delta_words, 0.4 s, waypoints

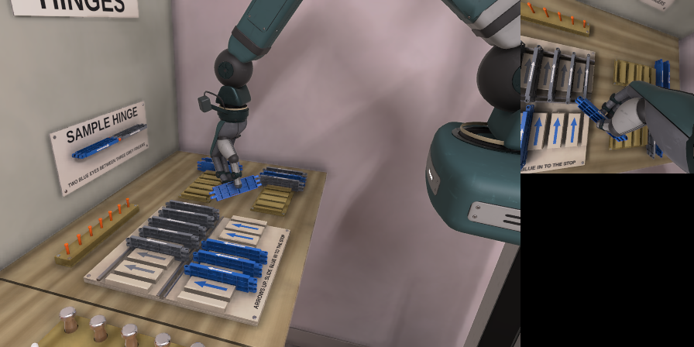R -40 326 669, 37 80 -48, -49 60 63, 4, tips 15 38 124, 23 57 125, 6 56 126. Base. Camera 414, 2 41 91, 100 -4 0

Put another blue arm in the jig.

R right 19 down 3 near 57 cw 37 close 4t500504499i500498499m500496498 B500500500
